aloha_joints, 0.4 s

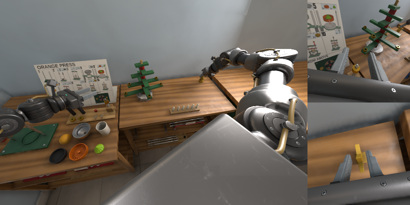R joints 96 78 -119 60 -38 8 -79, 507 -798 68, 49 -20 -85, -37 -93 0, 32. L joints 72 37 -77 101 -23 -4 -103, 628 24 214, 42 -85 -31, -90 -44 0, 43. Torso joints 659. Camera 115 -42 591, 54 -35 -76, -54 -84 0
[1.249, 0.639, -1.337, 1.764, -0.396, -0.065, -1.806, 0.39, 1.679, 1.369, -2.083, 1.053, -0.665, 0.131, -1.375, 0.29, 0.659]

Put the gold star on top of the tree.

[1.249, 0.639, -1.337, 1.763, -0.396, -0.064, -1.806, 0.39, 1.600, 1.350, -2.088, 1.032, -0.588, 0.151, -1.343, 0.00, 0.659]
